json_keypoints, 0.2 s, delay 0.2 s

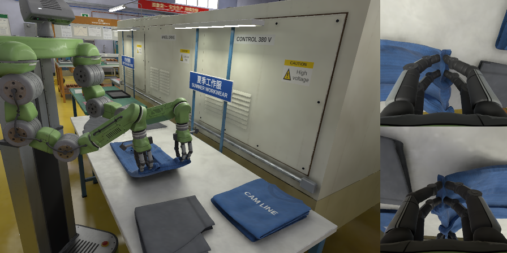R 480 -10 126, 13 4 -99, -71 71 -6, 1, tips 19 -8 146, 18 10 147, -18 5 146, -18 -11 146. L 623 138 128, 10 -1 -99, 70 -71 8, 1, tips 18 4 146, 18 -13 147, -18 -12 148, -18 7 147. Base. Camera 883 -906 667, -21 92 -33, 97 24 5
{"right": {"points": [464.9, -15.2, 244.8, 487.7, -17.6, 126.5, 472.6, -2.5, 125.2], "thumb": [18.7, -7.6, 146.4], "index": [18.4, 9.8, 146.5], "middle": [-18.4, 5.4, 146.0], "ring": [-18.4, -11.3, 146.1]}, "left": {"points": [610.6, 138.8, 246.9, 630.6, 130.1, 128.4, 615.6, 145.2, 126.7], "thumb": [18.5, 4.3, 146.4], "index": [18.4, -13.0, 146.8], "middle": [-18.4, -11.5, 147.8], "ring": [-18.4, 6.9, 147.2]}, "base": [0.0, 0.0, 0.000]}

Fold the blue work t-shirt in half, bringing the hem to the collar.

{"right": {"points": [443.6, -2.1, 282.3, 471.4, -1.9, 165.2, 457.4, 12.2, 163.6], "thumb": [18.7, 17.9, 130.8], "index": [18.4, -28.0, 121.7], "middle": [-18.4, -29.5, 121.3], "ring": [-18.4, 24.6, 123.1]}, "left": {"points": [592.4, 153.8, 284.2, 615.4, 145.1, 166.3, 601.4, 159.2, 164.3], "thumb": [18.3, -22.0, 129.8], "index": [18.4, 26.0, 122.1], "middle": [-18.4, 29.1, 120.2], "ring": [-18.4, -31.5, 119.8]}}
